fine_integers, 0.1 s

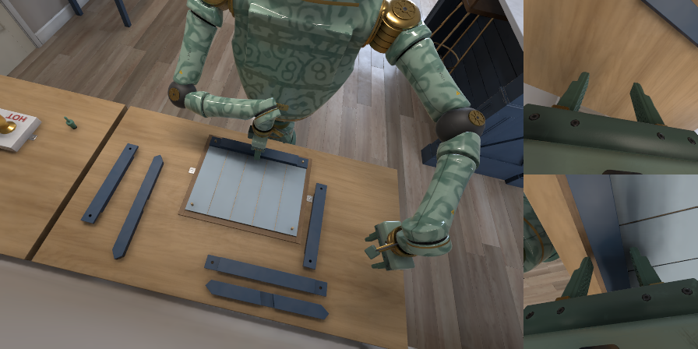R 261 -38 39, 0 0 -100, 100 0 0, 56. L 564 353 129, 1 0 -100, -96 -26 -1, 62. Base. Camera 754 0 794, -46 -1 -89, -21 97 10
26116,-3829,3935,22198,22189,47,5552,56365,35261,12939,-24940,19018,-97,6197,0,0,0

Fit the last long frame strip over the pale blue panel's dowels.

26283,-4002,6499,22296,22094,41,5552,56388,35253,12920,-24940,19020,-94,6197,-3,5,3
